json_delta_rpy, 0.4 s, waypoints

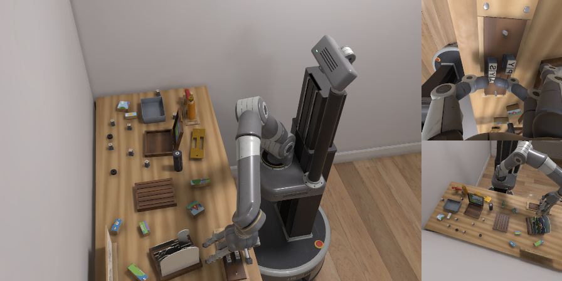R 353 451 47, 5 -21 -98, 100 0 5, 9, tips 0 -18 158, 30 105 171, 0 14 160, -30 106 171. Base. Camera 613 1255 1433, -14 -69 -71, -98 19 1

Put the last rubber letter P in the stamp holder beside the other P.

{"arm": {"position": {"x": 0.0, "y": 0.0, "z": 0.1}, "grip": 0.18, "thumb": {"thumb_x": 0.0, "thumb_y": -9.0, "thumb_z": 0.0}, "index": {"index_x": 0.0, "index_y": 16.0, "index_z": -11.6}, "middle": {"middle_x": 0.0, "middle_y": 11.1, "middle_z": 0.0}, "ring": {"ring_x": 0.0, "ring_y": 15.1, "ring_z": -10.5}}}
